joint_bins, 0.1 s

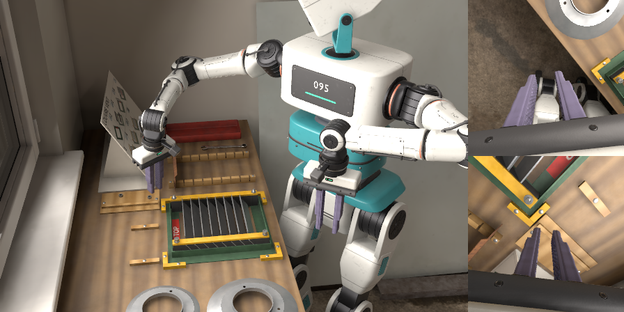R joints 45 67 -56 103 66 -94 126, 405 -420 92, -5 -16 -98, 100 -7 -4, 19. L joints 108 50 -106 129 -82 81 94, 341 180 218, -1 0 -100, 30 -95 0, 31. Torso joints 376. Base. Camera 1353 814 1135, -62 -59 -52, -68 73 -1

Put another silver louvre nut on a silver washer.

130 130 127 113 128 133 117 38 128 128 128 128 128 128 128 61 129 128 128 128
